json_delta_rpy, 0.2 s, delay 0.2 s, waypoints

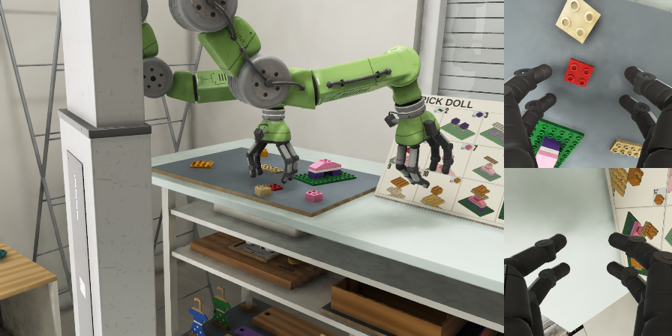R 523 -277 122, 39 -7 -92, 92 -4 40, 44, tips 18 -30 147, 18 30 146, -18 30 146, -18 -30 146. L 354 102 50, 0 0 -100, -48 88 0, 76, tips 19 46 146, 18 -46 146, -18 -46 147, -18 46 147. Base. Camera -381 -1041 416, 49 83 -25, 86 -50 2

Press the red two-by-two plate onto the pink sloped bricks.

{"right": {"position": {"x": -0.1, "y": 0.0, "z": 0.1}, "grip": 0.34, "thumb": {"thumb_x": 0.0, "thumb_y": -0.9, "thumb_z": -0.1}, "index": {"index_x": 0.0, "index_y": 0.3, "index_z": 0.1}, "middle": {"middle_x": 0.0, "middle_y": 0.3, "middle_z": 0.1}, "ring": {"ring_x": 0.0, "ring_y": -0.3, "ring_z": 0.1}}, "left": {"position": {"x": 2.0, "y": -11.7, "z": 1.3}, "rotation": {"roll": 0.1, "pitch": 0.0, "yaw": 24.0}, "thumb": {"thumb_x": 0.0, "thumb_y": -0.8, "thumb_z": 0.5}, "index": {"index_x": 0.0, "index_y": 0.5, "index_z": 0.9}, "middle": {"middle_x": 0.0, "middle_y": 0.5, "middle_z": -0.3}, "ring": {"ring_x": 0.0, "ring_y": -0.4, "ring_z": 0.0}}, "base": {"forward": -0.3, "left": 0.1, "turn_left": 0.0}}
